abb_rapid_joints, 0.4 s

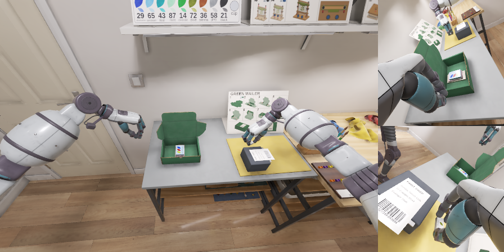R joints 56 49 -39 68 97 -90 -94, 677 -434 883, 2 1 -100, -15 99 1, 24, tips 21 33 153, 30 79 155, 6 76 154. L joints 55 52 -39 103 89 -70 -37, 651 219 1020, 3 -8 -100, -32 94 -9, 0, tips 21 -50 153, 30 -65 155, 6 -63 154. Torso joints 540. Base. Camera 148 -6 1524, 74 -6 -67, -8 -100 0
T_ROB_R: MoveAbsJ [56.0,49.5,-39.2,68.2,97.0,-90.3,-93.7], vmax, fine, tool0;
T_ROB_R: g_MoveTo 23.8;
T_ROB_R: Set_thumb [20.6,33.5,152.7];
T_ROB_R: Set_index [30.4,79.3,154.8];
T_ROB_R: Set_middle [5.6,76.0,153.7];
T_ROB_L: MoveAbsJ [54.6,51.8,-38.6,103.1,89.3,-70.3,-37.4], vmax, fine, tool0;
T_ROB_L: g_MoveTo 0.0;
T_ROB_L: Set_thumb [20.5,-50.1,152.6];
T_ROB_L: Set_index [30.1,-64.6,154.5];
T_ROB_L: Set_middle [5.6,-63.3,154.1];
Set_torso [539.9];
Set_base [0.0,0.0,0.0];

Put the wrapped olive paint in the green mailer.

T_ROB_R: MoveAbsJ [56.6,49.9,-38.9,70.0,97.3,-91.0,-91.8], vmax, fine, tool0;
T_ROB_R: g_MoveTo 9.3;
T_ROB_R: Set_thumb [23.0,46.9,149.6];
T_ROB_R: Set_index [29.2,68.8,151.5];
T_ROB_R: Set_middle [6.0,74.8,153.0];
T_ROB_L: MoveAbsJ [54.6,51.9,-38.5,103.2,89.3,-70.2,-37.4], vmax, fine, tool0;
T_ROB_L: Set_thumb [21.5,-52.8,152.5];
T_ROB_L: Set_index [30.0,-62.4,153.7];
T_ROB_L: Set_middle [5.6,-63.2,154.0];
